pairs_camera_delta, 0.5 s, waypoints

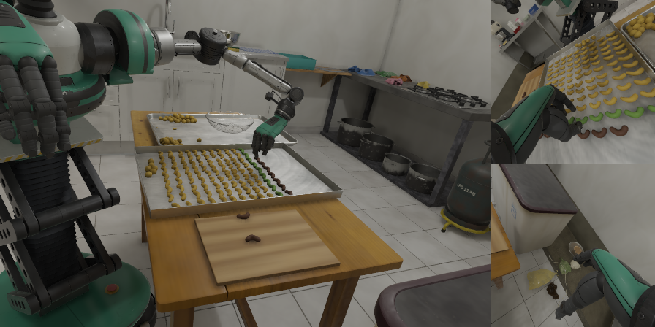R -249 -45 389, -13 90 41, 76 36 -54, 96, tips 15 -12 123, 21 106 124, 4 106 125, -13 107 122, -28 104 102. L 52 -36 1122, -14 89 43, 74 -20 64, 11, tips 15 -28 124, 15 -66 125, 7 -43 74, -10 -40 66, -22 -39 60. Base. Camera 490, 13 -90 -41

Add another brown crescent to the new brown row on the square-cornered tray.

R: position x=+0 y=+0 z=+0 | L: position x=-8 y=+82 z=-179 rotation rx=+3.8 ry=-28.3 rz=-13.8 grip=-1 thumb thumb_x=+0 thumb_y=+0 thumb_z=+0 index index_x=+0 index_y=+0 index_z=+0 middle middle_x=+0 middle_y=+0 middle_z=+0 ring ring_x=+0 ring_y=+0 ring_z=+0 little little_x=+0 little_y=+0 little_z=+0 | base forward=+0 left=+0 turn_left=+0.0
